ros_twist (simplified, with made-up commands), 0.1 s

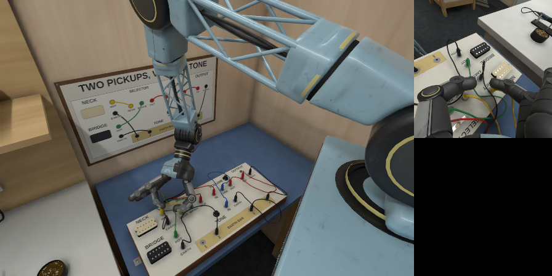R 534 23 89, -23 74 -63, 91 40 13, 24, tips 0 -24 157, 30 124 157, 0 23 160, -30 123 159. Base. Camera 182 341 724, 44 -68 -59, -84 -55 2

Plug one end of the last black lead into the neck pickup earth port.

twist: {linear: {x: 0.063, y: -0.149, z: 0.107}, angular: {x: -0.62, y: -0.16, z: -0.06}}
gripper: {position: 0.021}
thumb: {thumb_x: 0.000, thumb_y: 0.000, thumb_z: 0.000}
index: {index_x: 0.000, index_y: 0.000, index_z: 0.000}
middle: {middle_x: 0.000, middle_y: -0.009, middle_z: 0.003}
ring: {ring_x: 0.000, ring_y: 0.012, ring_z: -0.013}
cmd_vel: {linear: {x: 0.000, y: 0.000}, angular: {z: 0.00}}
